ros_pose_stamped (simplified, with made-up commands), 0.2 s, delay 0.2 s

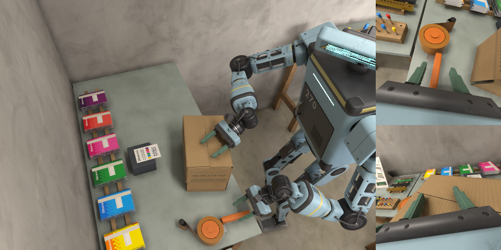R 550 55 237, 87 37 -34, 39 -92 0, 70. L 459 282 86, 71 8 -70, 11 -99 -1, 56. Base. Camera 770 656 1211, -13 -60 -79, -99 17 3
right_pose: {position: {x: 0.5497, y: 0.0549, z: 0.2367}, orientation: {x: -0.802, y: -0.164, z: -0.563, w: 0.114}}
right_gripper: {position: 0.0699}
left_pose: {position: {x: 0.4587, y: 0.2823, z: 0.0864}, orientation: {x: -0.922, y: -0.047, z: -0.384, w: 0.024}}
left_gripper: {position: 0.0564}
base: {forward: 0.0000, left: 0.0000, turn_left: 0.000}

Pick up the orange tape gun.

right_pose: {position: {x: 0.5517, y: 0.0539, z: 0.2283}, orientation: {x: -0.809, y: -0.166, z: -0.554, w: 0.108}}
left_pose: {position: {x: 0.4920, y: 0.2872, z: 0.0498}, orientation: {x: -0.922, y: -0.054, z: -0.381, w: 0.027}}
left_gripper: {position: 0.0474}
